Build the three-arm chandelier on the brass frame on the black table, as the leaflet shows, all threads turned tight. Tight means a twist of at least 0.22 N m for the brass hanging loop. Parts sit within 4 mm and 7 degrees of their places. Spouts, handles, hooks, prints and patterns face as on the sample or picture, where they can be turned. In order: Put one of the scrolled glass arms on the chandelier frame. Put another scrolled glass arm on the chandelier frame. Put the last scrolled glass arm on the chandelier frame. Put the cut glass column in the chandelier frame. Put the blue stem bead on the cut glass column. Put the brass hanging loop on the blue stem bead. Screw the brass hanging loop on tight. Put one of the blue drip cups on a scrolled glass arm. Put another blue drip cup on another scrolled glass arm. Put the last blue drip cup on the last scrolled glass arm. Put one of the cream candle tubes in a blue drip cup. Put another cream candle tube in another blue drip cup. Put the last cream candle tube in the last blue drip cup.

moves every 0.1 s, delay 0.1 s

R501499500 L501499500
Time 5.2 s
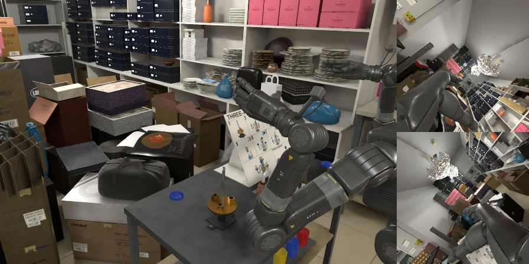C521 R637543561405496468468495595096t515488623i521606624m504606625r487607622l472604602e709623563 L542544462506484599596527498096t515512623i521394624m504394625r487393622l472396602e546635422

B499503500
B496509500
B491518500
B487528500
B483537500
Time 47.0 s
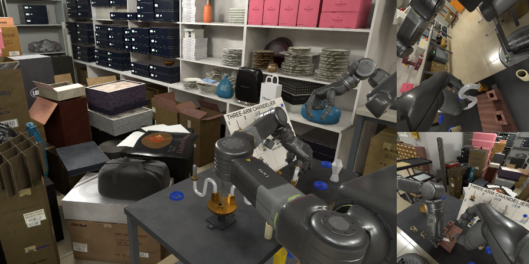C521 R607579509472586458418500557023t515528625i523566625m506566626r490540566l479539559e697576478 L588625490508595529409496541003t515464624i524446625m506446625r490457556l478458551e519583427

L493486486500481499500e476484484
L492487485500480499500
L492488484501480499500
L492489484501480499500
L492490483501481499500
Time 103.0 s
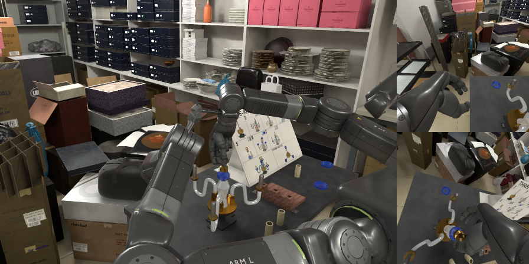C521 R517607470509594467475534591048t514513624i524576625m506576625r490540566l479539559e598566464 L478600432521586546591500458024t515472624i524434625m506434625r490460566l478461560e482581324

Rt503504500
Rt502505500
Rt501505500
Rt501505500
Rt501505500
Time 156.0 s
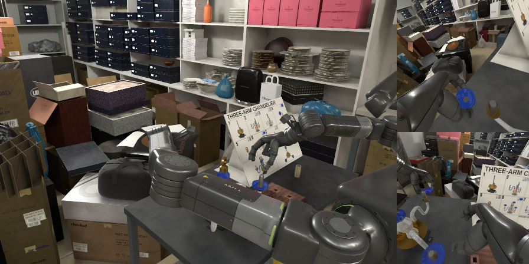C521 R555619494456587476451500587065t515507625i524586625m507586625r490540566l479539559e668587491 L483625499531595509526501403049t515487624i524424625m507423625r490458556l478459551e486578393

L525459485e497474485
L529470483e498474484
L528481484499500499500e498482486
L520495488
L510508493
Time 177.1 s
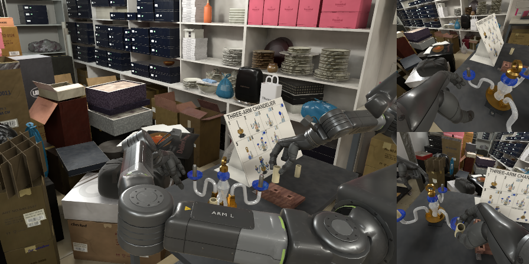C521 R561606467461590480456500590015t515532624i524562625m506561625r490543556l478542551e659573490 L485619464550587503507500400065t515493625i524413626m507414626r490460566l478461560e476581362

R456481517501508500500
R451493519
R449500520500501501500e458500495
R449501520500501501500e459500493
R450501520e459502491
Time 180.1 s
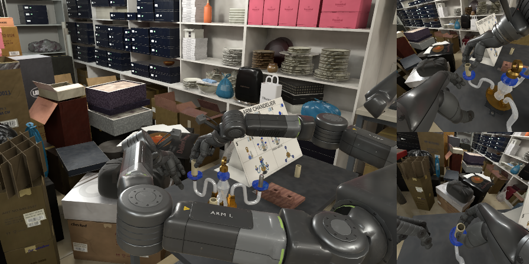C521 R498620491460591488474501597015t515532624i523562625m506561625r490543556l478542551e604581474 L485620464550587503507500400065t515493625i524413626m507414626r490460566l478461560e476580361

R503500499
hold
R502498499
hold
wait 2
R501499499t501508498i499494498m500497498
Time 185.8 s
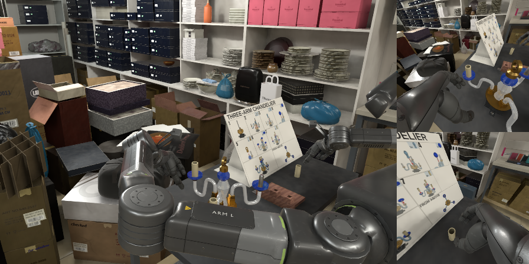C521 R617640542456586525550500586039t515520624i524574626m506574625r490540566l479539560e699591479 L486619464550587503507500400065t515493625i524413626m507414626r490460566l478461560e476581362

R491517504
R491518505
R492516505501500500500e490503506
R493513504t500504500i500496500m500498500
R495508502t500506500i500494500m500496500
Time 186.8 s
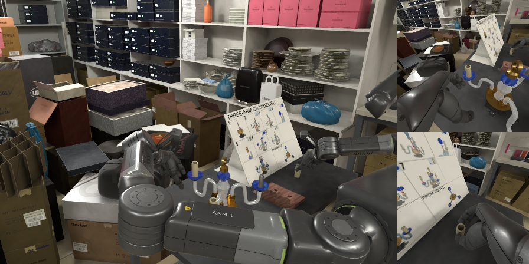C521 R611651545456586526550500586022t515528624i524563626m506566625r490540566l479539560e692595482 L486619464550587503507500400065t515493625i524413626m507414626r490460566l478461560e476581361

Rt500504500i500494500m500496500
Rt500499500i500499499m500496500
Rt500499500m500495500
hold
Rt501506499i499497500m500500499
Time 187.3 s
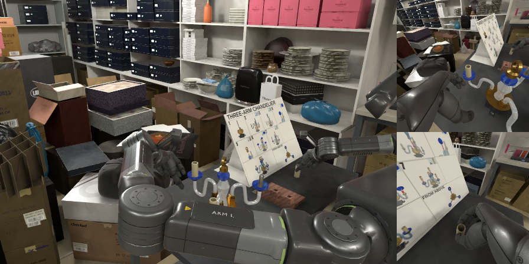C521 R611651545456586526550500586018t515528625i524561625m506561626r490540566l479539560e692595482 L486619464550587503507500400065t515493625i524413626m507414626r490460566l478461560e476581362

Rt501512497i499494499m500499498r500500498l500500498
Rt501515496i499493498m500497498r500500497l501500497
Rt501511497i499494498
Rt501508498m500497499r500500497l501501497
Ri499495499r500500497
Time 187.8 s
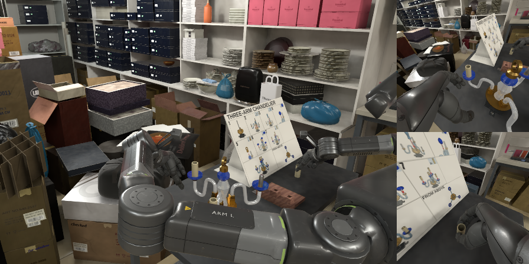C521 R611651545456586526550500586016t515531624i524560625m506562625r490540563l479539556e692595482 L486619464550587503507500400065t515493625i524413626m507414626r490460566l478461560e476581362

R500497499l500500498
R498489496500499500500r500500497l500500498
R494480490
R485475479500497500500
R475473469500494500500r500501498l500501498
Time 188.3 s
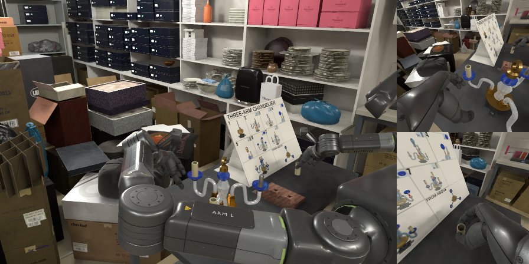C521 R608645541456586525549500587016t515531624i524560626m506562625r490540559l479540553e692593483 L486619464550587503507500400065t515493625i524413626m507414626r490460566l478461560e476581362

R469472463500492500500e489489506
R468472461500491500500e486487507
R469473461500491500500i499494498r499501499l500501499e484488507
R469473461499491500500
R469472460499491500500r499501499
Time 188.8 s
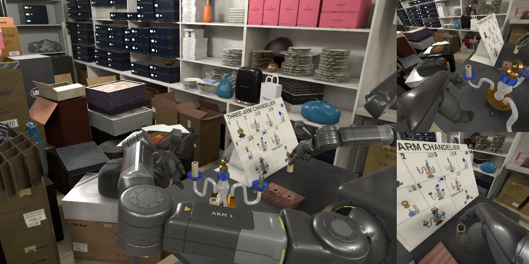C521 R591630521452586518534500594016t515530624i524560626m506562625r490542557l478541551e685587486 L485619464550587503507500400065t515493625i524413626m507414626r490460566l478461560e476581362

R469473461500491500500r500501499
R468473461500490500500e473484507
R468473461500490500500
R469472461500491500500
R469474461499491500500
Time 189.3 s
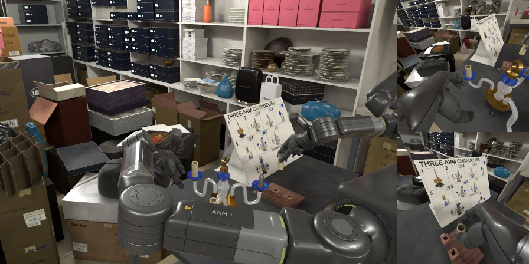C521 R575616500450586510518499598016t514530624i524560626m506562625r490542556l478542551e670580489 L485620464550587503507500400065t515493625i524413626m507414626r490460566l478461560e476581362

R468474460499490500500e465482503
R469476461500491500500e464482501
R470480461500491500500e463484499
R472487464500492501500e465487497
R479498473500495501500
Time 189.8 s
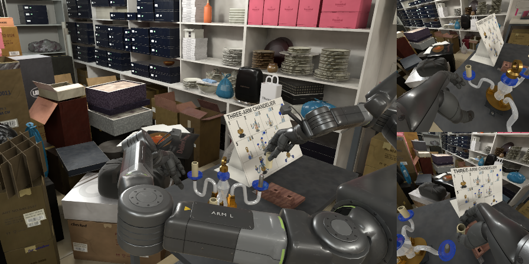C521 R558606479450586501502500600016t514530624i524560626m506562625r490542556l478542551e651571490 L485620464550587503506500400065t515493625i524413626m507414626r490460566l478461560e476581362

R487503483500498501500t502508498
R495505492
R500501497500499500500
hold
hold
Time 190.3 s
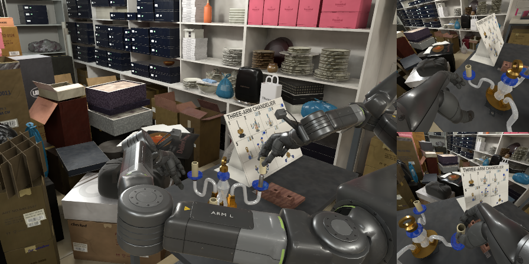C521 R554607474450586500500500600016t515530624i524560626m506562625r490542556l478542551e646571489 L485620464550587503506500400065t515493625i524413626m507414626r490460566l478461560e476581362

R501499500
hold
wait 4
R503499500
hold
hold
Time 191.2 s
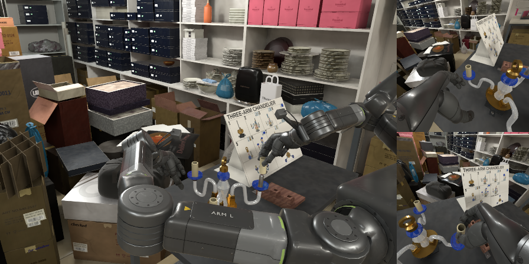C521 R554607475449586500500500600016t515530624i524560626m506562625r490542556l478542551e646571489 L485620464550587503507500400065t515493625i524413626m507414626r490460566l478461560e476581362

hold
R502501499499500504500
R503502499499500506500
R503502499500500505500
R502502499
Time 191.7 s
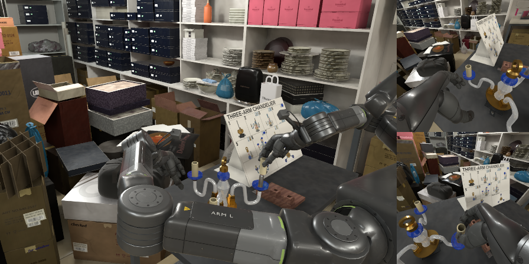C521 R555608475445584499500501600016t515530624i524560626m506562625r490542556l478542551e649574490 L485620464550587503507500400065t515493625i524413626m507414626r490460566l478461560e476581362

R501504499
R501506500
R501511500
R501516500
R501519499
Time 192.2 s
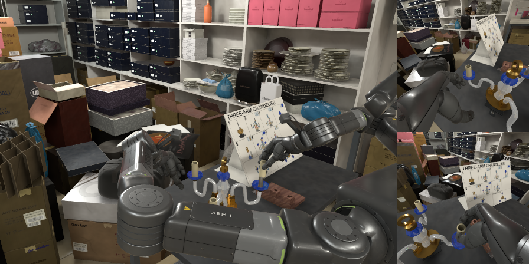C521 R554612474444583500500500600016t515530624i524560626m506562625r490542556l478542551e648577490 L485620464550587503507500400065t515493625i524413626m507414626r490460566l478461560e476581362

R501519499e498509501
R501514499
R501509499
R500504499
R500501499
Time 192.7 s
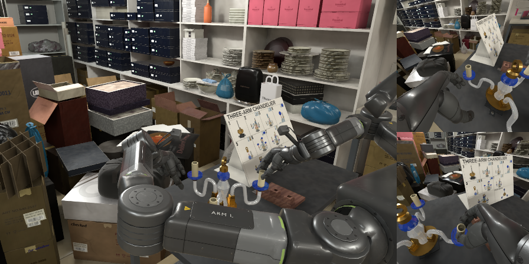C521 R554620474444583500500500600016t515530624i524560626m506562625r490542556l478542551e647580491 L485620464550587503507500400065t515493625i524413626m507414626r490460566l478461560e476581362

hold
R501499500
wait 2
Rt501506499i499496499m500498500
R501500500t500502500i500498500m500499500
Rt500499500i500501500m500501500
Rt500499500i500501500
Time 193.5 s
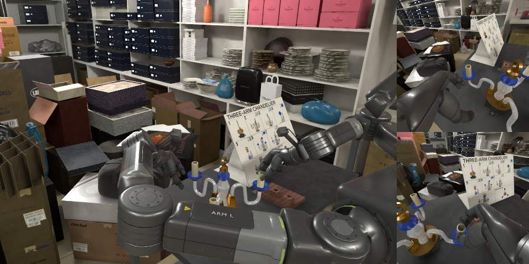C521 R554621474444583500500500600018t515529625i524561626m506563625r490542556l478542551e647581491 L485620464550587503507500400065t515493625i524413626m507414626r490460566l478461560e476581362

Rt500498500i500502500m500502500
Rt500498500i500503500m500503500
Rt500495500i500507500m500506500r500499501l500499501
Rt501495500i500509500m500506500r500497503l500499504
Rr500498506l500499503
Rm500502500l501499506
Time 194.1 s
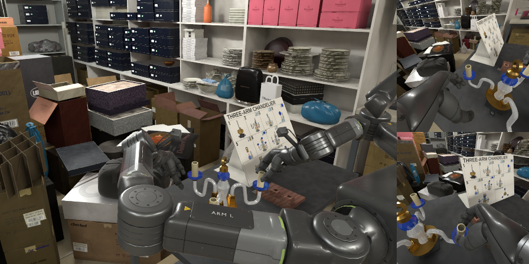C521 R554621474444583500500500600032t515523625i524570626m506570625r490540559l478540554e647581491 L485620464550587503507500400065t515493625i524413626m507414626r490460566l478461560e476581362

Ri500501499r500500503l501499504
R502498499r500500502l501499504
R506492499r500500502l500500502
R512484499r500500502
R517477498r500500502l500500501
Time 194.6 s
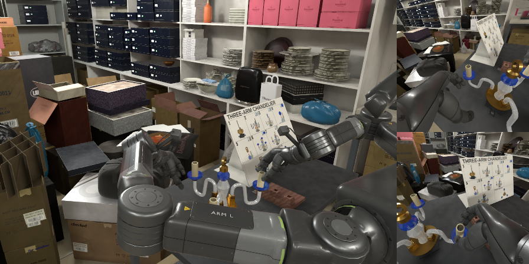C521 R556618474444583500500500600033t515523625i524571625m506571625r490540564l478539559e649579491 L485620464550587503507500400065t515493625i524413626m507414626r490460566l478461560e476581362

R521473497r500500502
R527469494e524481497
R531466491t500497500i500502500m500503500e527478495
R532466490t500492500i500508500m500508500
R528470491t500487500i500513500m500513500
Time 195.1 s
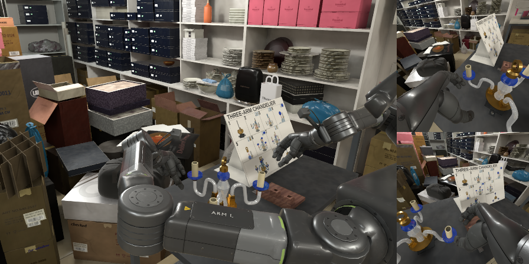C521 R569602471444583500500500600039t515520625i524574625m506574625r490540566l479539560e661570489 L485619464550587503507500400065t515493625i524413626m507414626r490460566l478461560e476581362

R521477494
R515483496
R508491498
hold
hold
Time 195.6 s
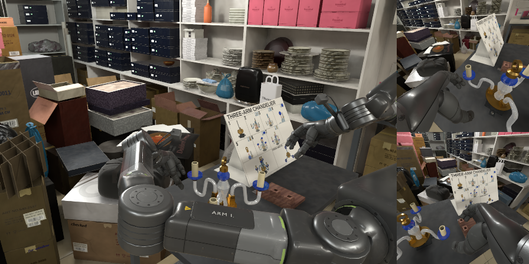C521 R576595469444583500500500600060t515509625i524584625m506584625r490540566l479539560e667567487 L485620464550587503507500400065t515493625i524413626m507414626r490460566l478461560e476581362

hold
hold
hold
hold
hold
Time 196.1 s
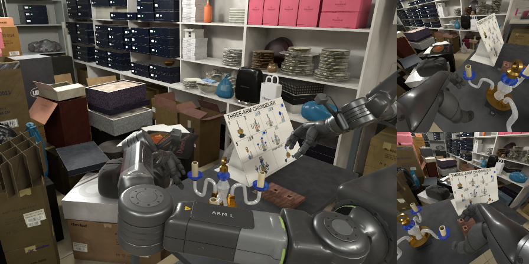C521 R576595469444583500500500600060t515509625i524584625m506584625r490540566l479539560e667567487 L485620464550587503507500400065t515493625i524413626m507414626r490460566l478461560e476581362

hold
hold
hold
hold
hold
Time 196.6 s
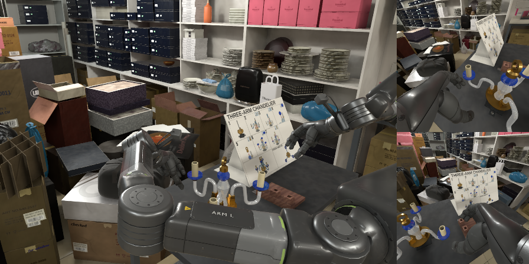C521 R576595469444583500500500600060t515509625i524584625m506584625r490540566l479539560e667567487 L485620464550587503507500400065t515493625i524413626m507414626r490460566l478461560e476581362

done
